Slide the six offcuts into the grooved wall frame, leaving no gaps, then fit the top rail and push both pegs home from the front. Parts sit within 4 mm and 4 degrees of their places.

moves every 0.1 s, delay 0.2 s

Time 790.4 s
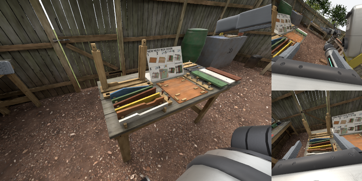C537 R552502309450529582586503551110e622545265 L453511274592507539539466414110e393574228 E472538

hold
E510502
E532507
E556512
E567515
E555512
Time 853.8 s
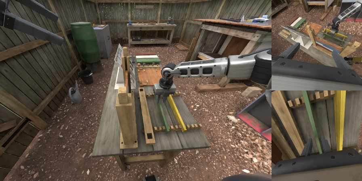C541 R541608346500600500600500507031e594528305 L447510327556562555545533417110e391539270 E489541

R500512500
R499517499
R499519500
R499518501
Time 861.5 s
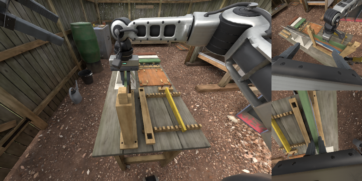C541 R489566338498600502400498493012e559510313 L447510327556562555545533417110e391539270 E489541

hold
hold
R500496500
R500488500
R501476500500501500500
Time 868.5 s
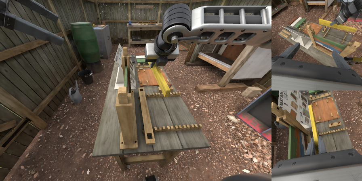C541 R521547351496578563600500507012e593507301 L447510327556562555545533417110e391539270 E489541

R467470498e467479504
R466479498500500500500e466482503
R465489498
R467497498
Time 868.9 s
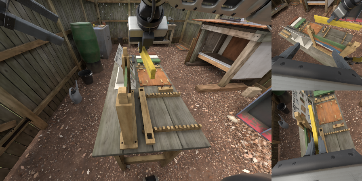C541 R507531350496579561600500507012e579498304 L447510327556562555545533417110e391539270 E489541

R472500498
R480501498
R487501499
R493501500
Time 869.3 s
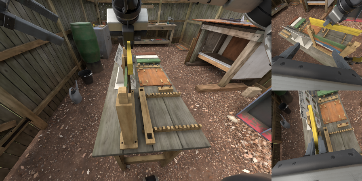C541 R493528349496579561600500507012e566494306 L447510327556562555545533417110e391538270 E489541

R497500500
hold
hold
R500504500
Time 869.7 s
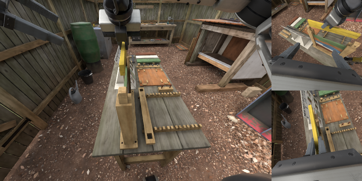C541 R489528349496579562600500507012e562494306 L447510327556562555545533417110e391539270 E489541

R500509499
R500517499500500501500
R499522499500500502500
R499522499
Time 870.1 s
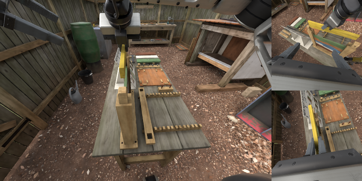C541 R489531349496579562600500507012e562495307 L447510327556562555545533417110e391539270 E489541

R500517499
R500513500
R500512500
R500511501
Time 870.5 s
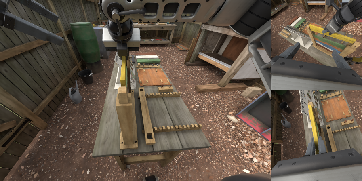C541 R489539348494579562600502507012e564498308 L447510327556562555545533417110e391539270 E489541

R500510501
R500510501
R500509501
R500509500
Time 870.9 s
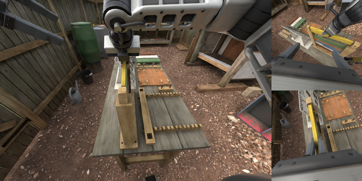C541 R489544349494579562600502507012e564500309 L447510327556562555545533417110e391539270 E489541

R500509500
R500510500
R500511500
R500512500e500502501
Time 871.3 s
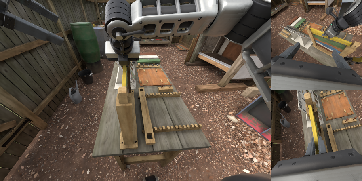C541 R489548349494579562600502507012e564502310 L447510327556562555545533417110e391539270 E489541

R500511500
R500509499
R500506499
R500503500
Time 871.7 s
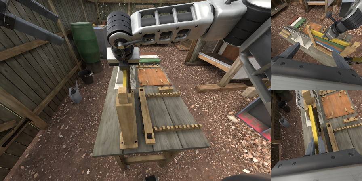C541 R489553349494579562600502507012e563504311 L447510327556562555545533417110e391539270 E489541

hold
hold
hold
R500500500500500500519
hold
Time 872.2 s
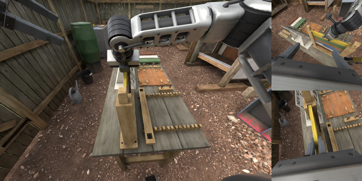C541 R489554349494579562600502507012e563505311 L447510327556562555545533417110e391539270 E489541

hold
hold
R500495500
R500487500
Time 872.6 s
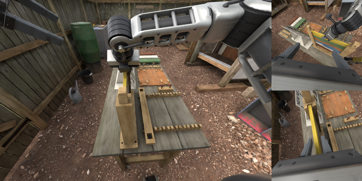C541 R489554349494579562600502507031e563505311 L447510327556562555545533417110e391539270 E489541

R502475500
R506464500
R517464502
R532475503
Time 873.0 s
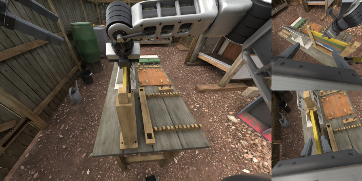C541 R489547349494579562600502507031e564502310 L447510327556562555545533417110e391539270 E489541

R543490503
R547501502e544505488
R541513500500500500540
R531523498501500500540
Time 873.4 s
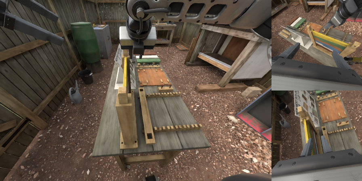C541 R503538350494579562600502507031e575500306 L447510327556562555545533417110e391539270 E489541

R521535495501500500536
R512545492501501500500
R505551490501501499500
R501553489502500499500e499519507
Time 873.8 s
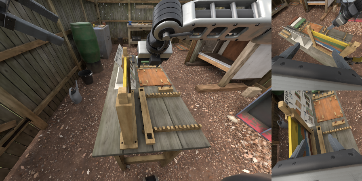C541 R516550348494578563600502507075e590506303 L447510327556562555545533417110e391539270 E489541

R500554489e497521508
R501555489502500500500e494525509
R501555489e493526509
R501555489502500500500e491527509
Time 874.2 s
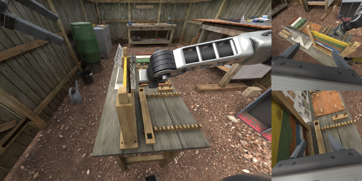C541 R516573344495576564600501507075e590515306 L447510327556562555545533417110e391539270 E489541

R501554489
R500553489502499499500
R501547490
R501539492501500500500e491524503
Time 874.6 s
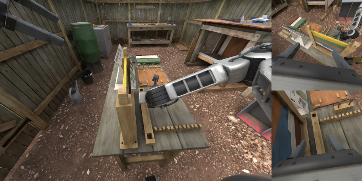C541 R517597339495575566600501507075e587527310 L447511327556562555545533417110e391539270 E489541

R501529494e493516502
R500519496501500500500
R500510498
hold
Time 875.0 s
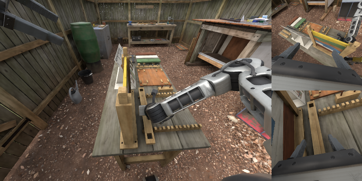C541 R517612336495574568600500507075e583537311 L447510327556562555545533417110e391538270 E489541

hold
hold
R500502503
R499506506
R498512511
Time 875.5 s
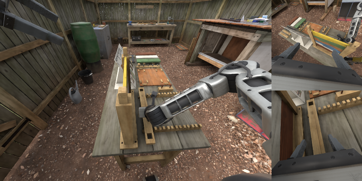C541 R517613336495573568600500507075e582539311 L447510327556562555545533417110e391538270 E489541

R498517515
R498518517
R498518516
R498513512
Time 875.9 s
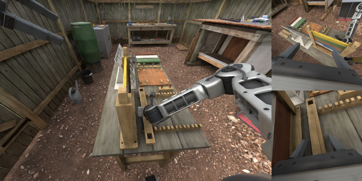C541 R516619341495573568600500507075e581542311 L447510327556562555545533417110e391538270 E489541

R499508508
R500504504
hold
hold
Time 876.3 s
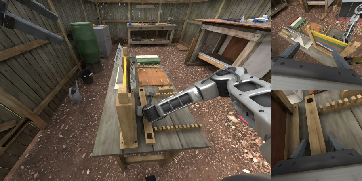C541 R516624346495573568600500507075e579545312 L447510327556562555545533417110e391538270 E489541

R500500500500500500460
R500500500500500500460
R500500500500500500460
R500500500500500500490
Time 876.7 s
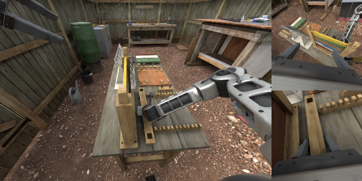C541 R516624346495573568600500507045e579545312 L447510327556562555545533417110e391538270 E489541

R500498500500500500490
R500490500500500500490e500492501
R500479500e504485501
R500464500e508478500
R499451499e509472499
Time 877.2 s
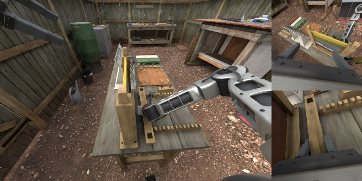C541 R516622346495573568600500507045e579544312 L447510327556562555545533417110e391539270 E489541

R499444499e511467498
R499444499e509467496
R499444499e508467495
R499444499e508469493
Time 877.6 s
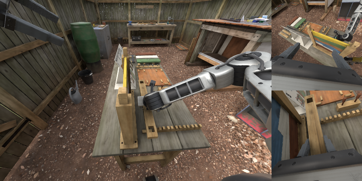C541 R516601345495573568600500507045e583533311 L447511327556562555545533417110e391539270 E489541

R499444499e507471492
R499445498e507472491
R499444499e506472490
R499444499e505472489
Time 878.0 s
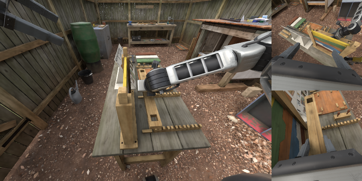C541 R515577345495573568600500507045e587519308 L447510327556562555545533417110e391539270 E489541

R499444499
R499444498
R498446499
R495450499
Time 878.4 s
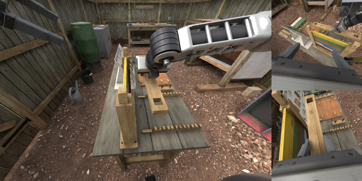C541 R515553344495573568600500507045e589507304 L447510327556562555545533417110e391539270 E489541

R489461498
R483472498e483482499
R475485498
R470495498
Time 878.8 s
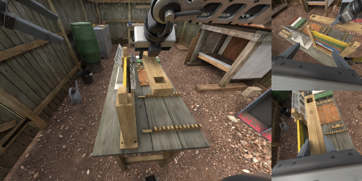C541 R512534343495573568600500507045e587499301 L447510327556562555545533417110e391538270 E489541

R467502498
R467504498
R471504497
R477503497
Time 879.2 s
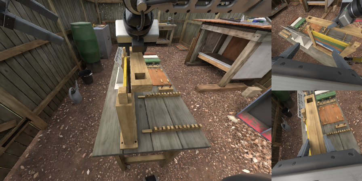C541 R499532342496573568600500507045e575494304 L447510327556562555545533417110e391538270 E489541

R485502499
R491501500
hold
hold
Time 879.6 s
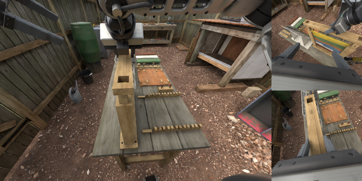C541 R490533342495573568600500507045e565494306 L447510327556562555545533417110e391538270 E489541

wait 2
R499500499
R499502499
R498503499
R498504500
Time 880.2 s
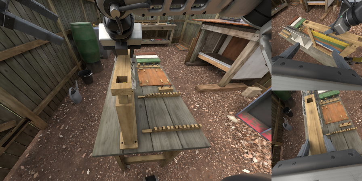C541 R489534342495573568600500507045e564494306 L447510327556562555545533417110e391538270 E489541

R499504500
R500505500
R500505499
R500505499
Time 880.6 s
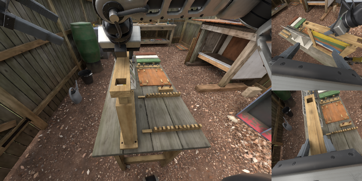C541 R489535342495573568600500507045e563494306 L447510327556562555545533417110e391538270 E489541

R500505500
R500505500
R500505500
R500505500e501499500
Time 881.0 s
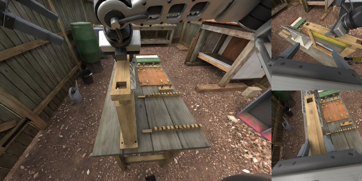C541 R489538341495573568600500507045e563495307 L447510327556562555545533417110e391538270 E489541

R500505500e501499500
R500505499e501500500
R500506499
R500505500
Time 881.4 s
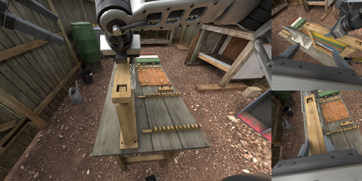C541 R489540342495573568600500507045e563496307 L447510327556562555545533417110e391539270 E489541

R500505500
R500505500
R500504500
R500504500
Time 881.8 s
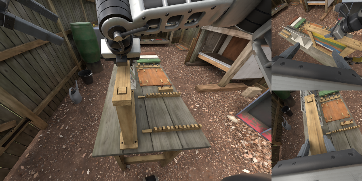C541 R489543341495573568600500507045e563497308 L447510327556562555545533417110e391539270 E489541

R500505500
R500506500
R500505500
R500505499
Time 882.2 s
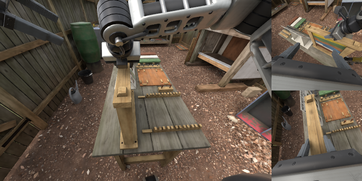C541 R489545342495573568600500507045e563498308 L447510327556562555545533417110e391539270 E489541

R500504499
R500503500
hold
hold
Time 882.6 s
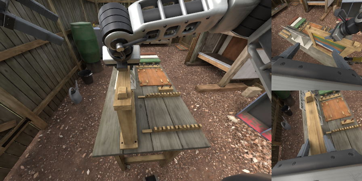C541 R489547341495573568600500507045e563499309 L447510327556562555545533417110e391539270 E489541

R500501500500500500520
hold
hold
hold
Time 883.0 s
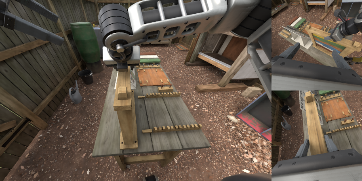C541 R489547341495573568600500507065e563499309 L447510327556562555545533417110e391539270 E489541

R500494497
R501484493
R507476491
R517474492
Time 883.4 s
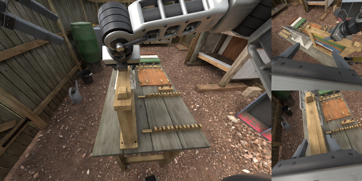C541 R489546341495573568600500507065e563498308 L447510327556562555545533417110e391539270 E489541

R531479499
R544490507
R550501513e551511488
R549508516500499500500e549515486
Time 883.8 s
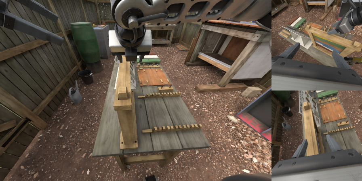C541 R498536339495573568600500507065e571495305 L447510327556562555545533417110e391539270 E489541

R543515518500499500475e544519487
R538523521500499500500
R532531524501498500500
R527537526501497500500
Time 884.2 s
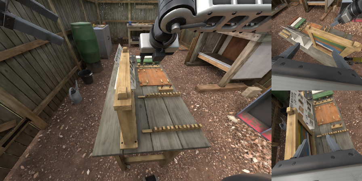C541 R518541346494573568600501509047e591501300 L447510327556562555545533417110e391539270 E489541

R525541527501497500500
R524542527501497500500
R523542527501497500500e513521494
R523542527501497500500e510518495
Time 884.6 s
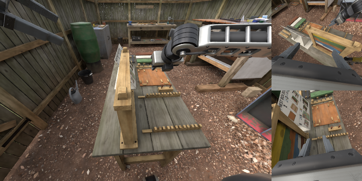C541 R530557357491572569599500513040e602513297 L447510327556562555545533417110e391539270 E489541

R524542527501497500500e508518496
R524542527501497501500e506518497
R523542527501497501500e502517500
R523542528501498500500e500516502
